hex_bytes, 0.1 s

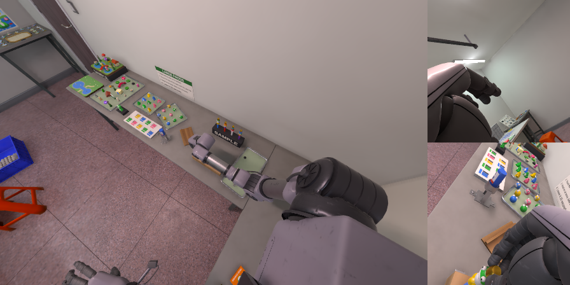R -120 820 428, 0 100 -1, -70 1 72, 8, tips 14 36 124, 22 59 125, 5 58 125, -12 41 57, -28 39 52. L -378 599 -125, -77 61 19, 58 79 -19, 96, tips 15 12 123, 26 -105 124, 5 -106 125, -16 -106 122, -40 -102 103. Base. Camera 983, 0 87 50, 100 0 0

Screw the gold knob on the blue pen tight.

8078098017F27F5A7CFFF8008008008008008008008008007FE80F7ED800800800800800800800800800000800800800800800800800800800800800800800800800800800800
